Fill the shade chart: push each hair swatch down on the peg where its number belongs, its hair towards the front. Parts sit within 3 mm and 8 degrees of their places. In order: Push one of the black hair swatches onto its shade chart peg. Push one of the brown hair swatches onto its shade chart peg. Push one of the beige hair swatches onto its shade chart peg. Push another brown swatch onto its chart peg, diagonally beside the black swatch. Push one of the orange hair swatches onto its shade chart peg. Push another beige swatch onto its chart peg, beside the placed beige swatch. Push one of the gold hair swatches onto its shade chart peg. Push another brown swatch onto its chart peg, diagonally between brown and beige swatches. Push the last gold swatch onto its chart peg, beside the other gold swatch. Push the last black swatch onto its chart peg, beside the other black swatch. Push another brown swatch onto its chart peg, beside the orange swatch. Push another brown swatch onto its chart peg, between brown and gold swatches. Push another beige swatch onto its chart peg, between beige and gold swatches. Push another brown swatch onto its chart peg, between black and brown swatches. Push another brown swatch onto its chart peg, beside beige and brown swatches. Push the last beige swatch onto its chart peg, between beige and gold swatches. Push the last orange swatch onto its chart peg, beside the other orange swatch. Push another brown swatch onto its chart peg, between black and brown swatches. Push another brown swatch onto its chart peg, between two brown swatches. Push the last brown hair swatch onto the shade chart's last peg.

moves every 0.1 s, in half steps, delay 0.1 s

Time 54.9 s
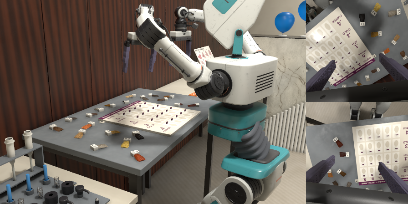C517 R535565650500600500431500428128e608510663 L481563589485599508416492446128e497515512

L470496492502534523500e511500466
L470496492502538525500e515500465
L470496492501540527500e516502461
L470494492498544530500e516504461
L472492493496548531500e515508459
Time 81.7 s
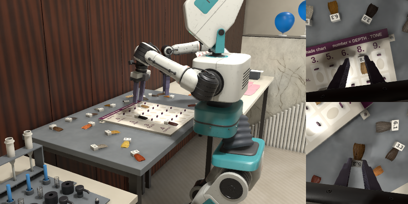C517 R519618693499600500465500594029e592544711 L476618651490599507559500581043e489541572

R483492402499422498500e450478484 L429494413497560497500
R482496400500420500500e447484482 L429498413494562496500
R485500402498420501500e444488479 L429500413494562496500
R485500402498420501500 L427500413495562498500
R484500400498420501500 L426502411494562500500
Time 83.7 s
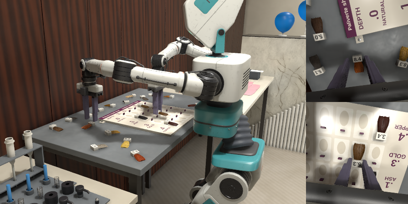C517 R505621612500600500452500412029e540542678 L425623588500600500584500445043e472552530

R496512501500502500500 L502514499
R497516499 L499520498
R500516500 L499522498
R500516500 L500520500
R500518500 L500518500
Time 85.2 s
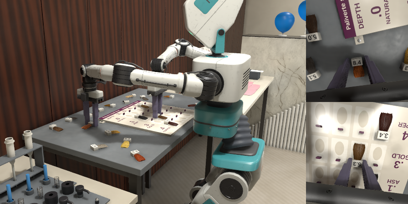C517 R505626612500600500451500413029e539545678 L425629588500600500584500445043e472555529

R500498500500500500514 L500500500500500500473
hold
hold
hold
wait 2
R500496500 L500498500
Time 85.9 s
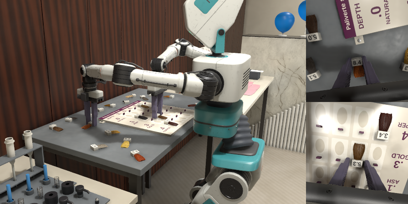C517 R505626612500600500451500413043e539545678 L425629588500600500584500445030e472555529

R500480500 L500480500
R499464503500502500500e508476499 L503460501
R496464514500508500500 L514450504500494500500
R491470529499518498500 L531452510500488500500e506464494
R481476555497534497500 L558462520498476501500
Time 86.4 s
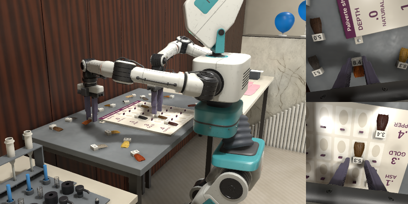C517 R504620613499600500449500414043e540541678 L426622588500600500585500447029e472551528

R473480579496550495500 L584472528497464499500
R470488595496560495500 L600484533499458498500
R466494603494564496500 L608492536501454497500
R465498606494566496500 L613496537501452497500
R464500608494566496500e535506534 L613498539500452500500
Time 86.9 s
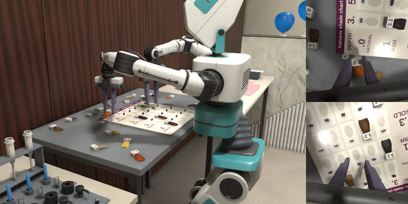C517 R497615635502600495415500448043e550542690 L449615596499600500598501478029e474543526

R463500606493566498500 L613500537500452500500
R463500606494566500500 L613502539501452497500
R463500606494566502500 L613500539501452497500e514470540
R463500606494566502500 L613500537499452498500
R465500606494564502500 L613500537500450500500
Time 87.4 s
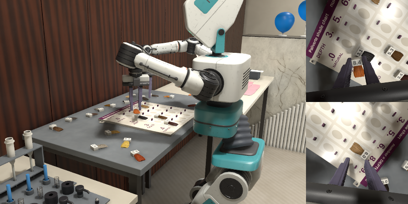C517 R486615664499599487400500510043e558545698 L481615607499600500597501523029e477535533

R463502606494564502500 L613500539502450499500
R463502606495566504500 L611502537501452497500
R463506606496566506500 L611506537501452497500
R463512606496566508500 L613512537502452499500e547470575
R462518602496564508500 L608516536500454500500
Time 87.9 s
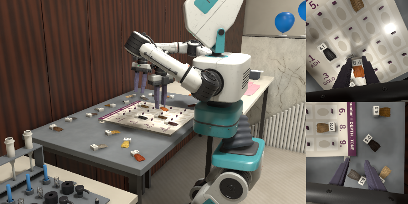C517 R476616694487598485426501567043e560549700 L512616617500600500577500564029e485527551

R467522588498556507500 L593520531499460498500
R474522571500544506500 L574520525501466497500
R481518547501530504500 L550516516502478499500
R488512527501518502500 L529512511502488499500
R494506513 L512506504502494499500
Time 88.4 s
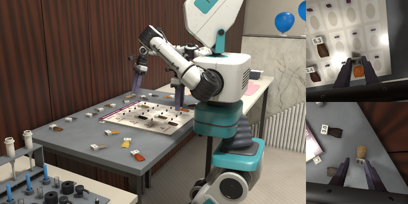C517 R469621716476597490465501594043e556554699 L535621625500600499551501586029e497523568

hold
L500500500
hold
hold
R500506500 L500506500497500499500
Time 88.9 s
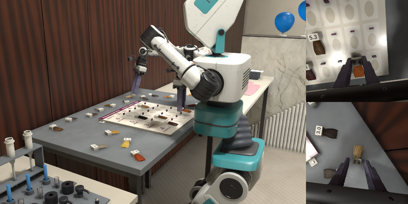C517 R468622718476597492468500595043e555555698 L537622626500600500549500587029e498523569

R500514500 L500510500497498499500
R500520500 L500514500
R500520500 L500516500
R500520500 L499518498
R500518500 L500518500
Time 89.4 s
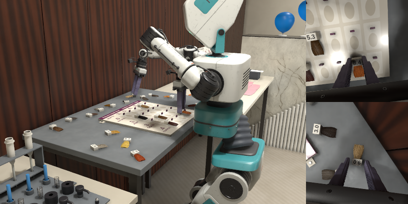C517 R468625718476597492468500595043e555557699 L537625626500600499548501588030e498524571

R500514500 L500524500
R500508500 L500526500
R499504503 L500522500
R499502503
L500510500
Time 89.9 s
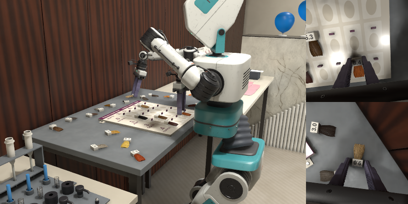C517 R468628718476597492468500595043e555558699 L537626626500600499548501588030e498525571

L500500500
L500498500
hold
hold
hold
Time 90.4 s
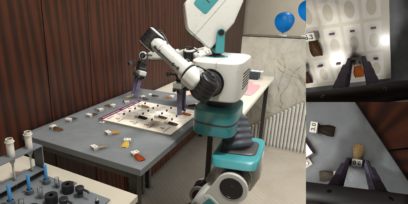C517 R468628718476597492468500595043e555558699 L537626626500600499548501588030e498525571

R500500500500500500473 L500498500500500500514
hold
hold
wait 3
R500498500 L500498500
R500482500 L500482500
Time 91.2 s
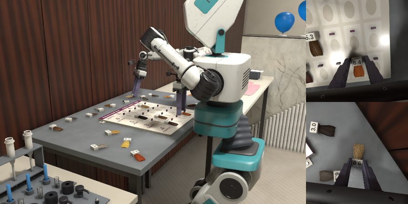C517 R468628718476597492468500595029e555558699 L537626626500600499548501588044e498525571

R501464497500498500500 L497464499
R503458490500490500500e503474497 L492462488500506500500
R507460483500478500500 L481470475500512500500
R513468466500456500500 L461476450502520499500
R519478451500436500500 L445480428501528497500
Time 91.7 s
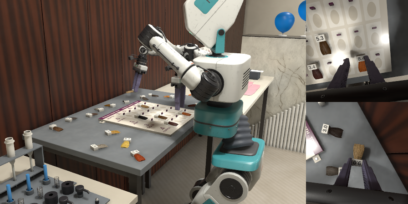C517 R469619715477597489456500590029e556553698 L534618622500600500554500584044e496522566

R522486441500424500500 L435488412501536497500
R524492436500416500500 L429494406500540500500
R526498436499414498500 L426498403500540500500
R526500434499414498500 L426500403499538498500e469528371
R526500434500414500500 L426502403499538498500e483532368
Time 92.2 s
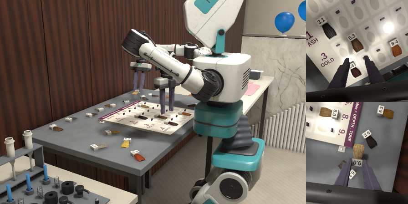C517 R476616698491597476406500534029e556553698 L515615597502600502579497561044e482525535

R526500436500414500500 L428500402499540498500e496540368
R526502436499414498500 L428500402499540498500
R526506434499414498500 L426502403499540498500
R524508436500414500500 L424504404500540500500
R526510440500416500500e481496483 L426506403498540501500
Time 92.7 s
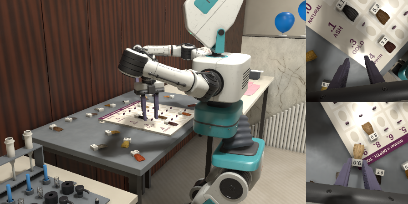C517 R483617680512597477412500453029e551553694 L495616570505600502596494527044e482538497

R522514448500428500500e484494484 L426512403497540499500
R515514459500444500500 L427516407497538499500
R511512471499462498500 L435520419497534499500
R507508483499478498500 L447522434497526499500
R502504495498490501500 L463520456498518501500
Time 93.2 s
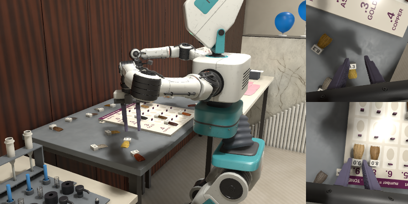C517 R488620668523597487449501414029e547553690 L477620545507600500599493492044e494552475

R501502497 L478514474498510501500
L490506489498504501500
hold
hold
L500500500
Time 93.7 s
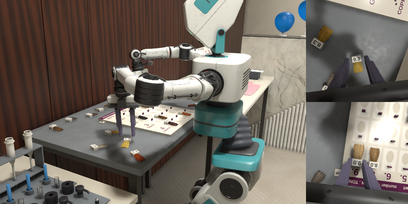C517 R488621668522597487451500413029e547553690 L473622540507600499599492485044e496556471

hold
R499506503 L500506500e502492499
R497512503 L500512500e500498500
R499516503 L500518500e500502500
R500516500 L499522498
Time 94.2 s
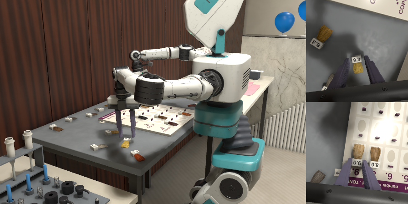C517 R488622668522597487451500413029e546554690 L473624540507600499599493485044e496555471

R500518500 L500520500
R500522500 L501516502
R500528500 L500512500
R500530500 L500508500
R501528502
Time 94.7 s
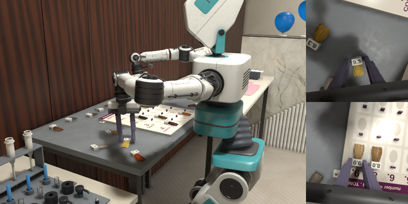C517 R488625668523597487451500413029e546556690 L473628540507600499599493485044e496556472

R501526502
R501514502 L497502503
R500502500
R500500500 L498500501
hold
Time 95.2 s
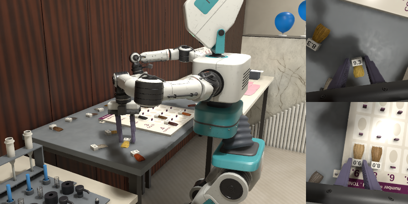C517 R488625668523597487451499413029e546556690 L472629540507600499599493485044e496556472

hold
hold
R500500500502500499514 L500500500500500500473
hold
hold
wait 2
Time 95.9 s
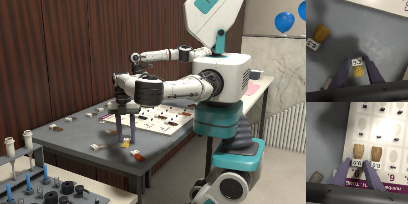C517 R488625668523597487451500413043e546556690 L472629540507600499599493485034e496556472

hold
R500496500 L500498500
R500480500 L500480500
R499464503501502502500 L501462502
R497468516501506504500 L507454513501496502500
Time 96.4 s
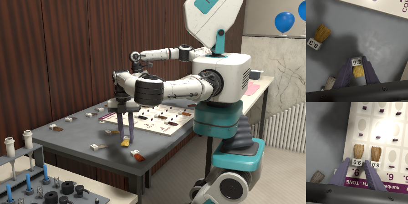C517 R488622668523597488451500413043e546555690 L472626540507600499599493485030e496556471

R497480535502512506500 L514454529500490500500
R493488566505524509500 L528462556498482501500
R488490593511534513500 L539474582498474501500
R487500615514542516500 L547484598500470500500e456448573
R485512620516544516500 L552492605502466499500
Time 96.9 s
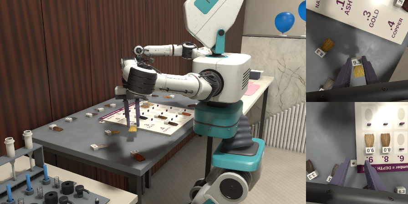C517 R485617685511599490434500425043e552552695 L480616555506600499600494502030e490549479

R487520606515538512500 L553496609503464501500
R489520584512530509500 L553500609503464501500
R495516557509520507500 L553502609503466501500e475456610
R497512535508512504500 L554502610502466499500
R499508515 L553500609503464501500
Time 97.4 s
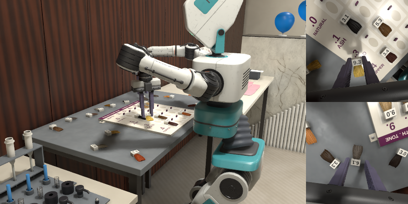C517 R483622709500600499415500448043e557554699 L494615585505600501594495534030e480535508

L553502609503464501500
R500500500501500502500 L552500611503464501500
L552500611502464499500e525480619
L552502611502464499500
L551506609503464501500
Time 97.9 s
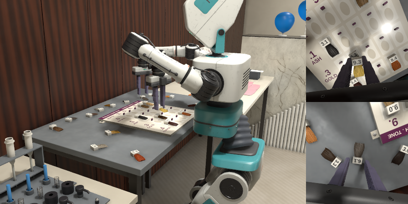C517 R483623710499600500414500449043e558554700 L509615615504600502577496564030e482528542

R499500498 L552510611503466501500
L550514607501466502500
L543518593501470502500
L532520573503476501500
L520516550504484501500
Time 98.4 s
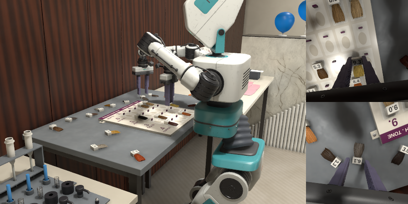C517 R483623710499600500414500449043e557554700 L523619642502600502554498584030e495530572

L511512530503490501500
L503506516
hold
hold
L499500498
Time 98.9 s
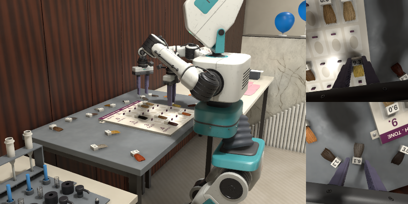C517 R483623710499600500414500449043e557554700 L525621648501600503549497587030e499533579

hold
R500506500 L500504500
R498514501 L498510501497502499500
R498520501 L498514501
R498520501 L499516498500500500500
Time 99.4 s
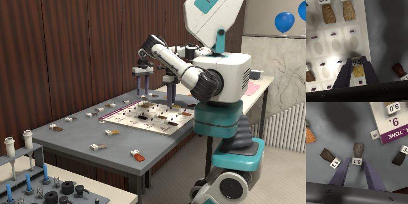C517 R482625710499600500414500449043e557555700 L525623648502600502549498587030e499533579

R500518500 L499518498
R500518500 L500520500
R500514500 L498524501
R500508500e497494499 L497526499
R500504500e497492499 L499522498
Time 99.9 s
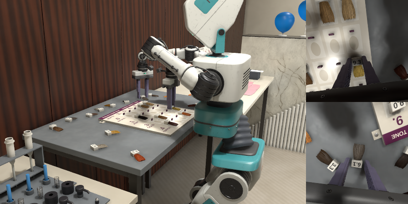C517 R482629710499600500414500449043e557557700 L525626648502600502549497587030e499535580

R498502501e496500499 L499520498
L499510498
L499500498
L500498500
L500496500
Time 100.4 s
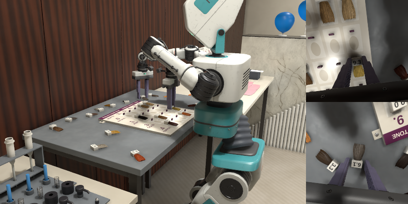C517 R482630710499600500414500449043e557556700 L525626648502600503549497587030e499535579

hold
hold
L500500500
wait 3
R500500500499500498473 L500500500500500500514
hold
hold
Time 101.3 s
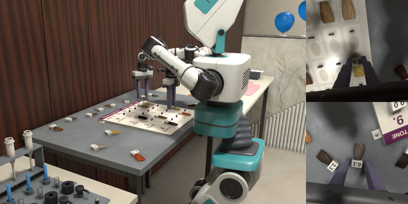C517 R482629710500600500414500449043e557556699 L525626648501600502549497587030e499535579

hold
hold
hold
L500492500
L500474500
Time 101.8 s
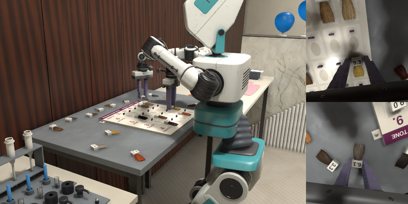C517 R482629710500600500414500449029e556556699 L525626648501600502549497587044e499535579

R500492500 L496460495500502500500
R500474500 L486464486500508500500
R502458495 L475474471498520501500
R504454482500498500500 L456480448498534501500
R506458462500492500500 L439484430500546500500
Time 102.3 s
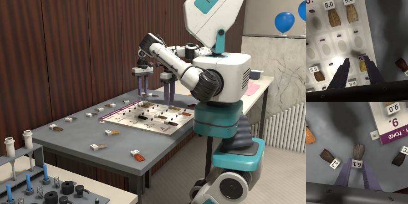C517 R483623709500600500414500449029e557554699 L521617643501600502559498581044e497531575

R508466432500486500500 L429490419500554500500
R512476407500482500500 L425496414498556501500
R513486394499478498500 L423498413498558501500
R515494387497478499500 L423500413498558501500
R515498385497478499500 L425500412498558501500
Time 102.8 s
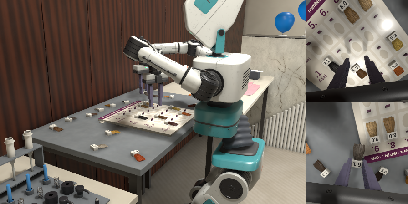C517 R486616686500600501424500436029e560548700 L501615620502600501591498541044e482533550

R515500387499476498500e486482484 L425500414498558501500
R515504385499476498500 L423500415498558501500e487516407
R516508384497478499500 L425500412498558501500
R516512384498478501500 L423500413499558503500
R515516393498478501500 L425502412499558503500
